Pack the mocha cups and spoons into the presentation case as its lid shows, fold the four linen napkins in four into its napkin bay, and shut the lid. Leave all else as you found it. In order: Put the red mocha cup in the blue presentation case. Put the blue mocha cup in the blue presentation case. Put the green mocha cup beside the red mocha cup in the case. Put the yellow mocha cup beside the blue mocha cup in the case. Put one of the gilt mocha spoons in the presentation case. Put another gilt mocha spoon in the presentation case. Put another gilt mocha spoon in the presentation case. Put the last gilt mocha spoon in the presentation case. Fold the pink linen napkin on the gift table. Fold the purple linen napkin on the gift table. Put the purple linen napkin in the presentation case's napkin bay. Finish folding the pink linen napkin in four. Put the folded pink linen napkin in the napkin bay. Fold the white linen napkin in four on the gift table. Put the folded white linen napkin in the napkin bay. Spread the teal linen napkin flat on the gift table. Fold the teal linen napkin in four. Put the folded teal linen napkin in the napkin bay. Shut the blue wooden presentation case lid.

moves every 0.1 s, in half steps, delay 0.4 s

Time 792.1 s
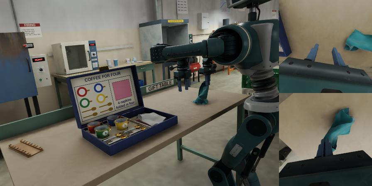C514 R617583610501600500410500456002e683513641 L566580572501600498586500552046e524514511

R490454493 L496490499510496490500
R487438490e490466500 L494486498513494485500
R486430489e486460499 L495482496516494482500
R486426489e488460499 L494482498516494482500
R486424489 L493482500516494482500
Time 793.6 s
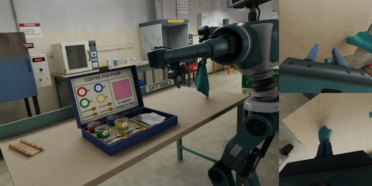C514 R609543605500600500410501456002e676493639 L563570572532591527571458556046e520517486

R491432496e492462484 L499486502512496484500
R492448497e495468486 L497490500508496489500
R497468498e500474490 L499492502505498494500
R498486499
L500500500501500498500
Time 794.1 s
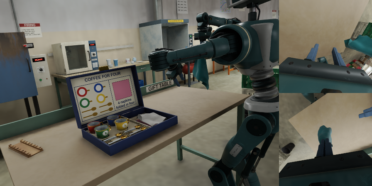C514 R607523603501600500410501456002e672484636 L563566572543581539561442554046e521519477

hold
R500500500
hold
hold
R498616503
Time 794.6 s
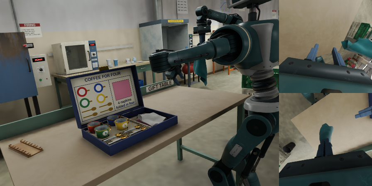C514 R606515603501600500410501456002e672478633 L563565572547577544556436552046e522520475

R498696503e506584532
R502558501e506522509
R501378498e501446481
R502458494e504482495
R501622498e501554518
